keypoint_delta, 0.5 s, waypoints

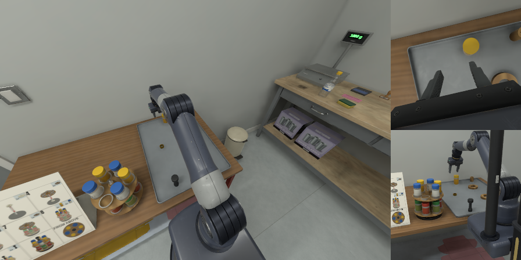R -253 571 720, -18 93 31, 85 -1 52, 56. Base. Camera 708, 0 71 70, 100 0 0

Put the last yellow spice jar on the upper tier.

R514531558498493525506494510
